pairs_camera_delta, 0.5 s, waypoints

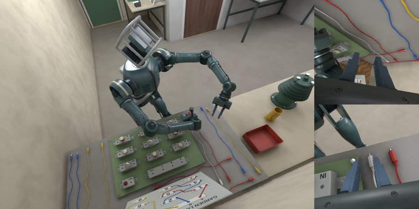R 219 90 1107, -17 -18 97, 95 -30 11, 26. L 403 76 956, -28 91 30, 85 39 -37, 30. Base. Camera 1005, -9 -59 -80

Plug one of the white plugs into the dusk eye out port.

R: position x=+3 y=-13 z=+17 rotation rx=-0.1 ry=+0.0 rz=-0.1 | L: position x=+0 y=+0 z=+0 | base forward=+0 left=+0 turn_left=+0.0
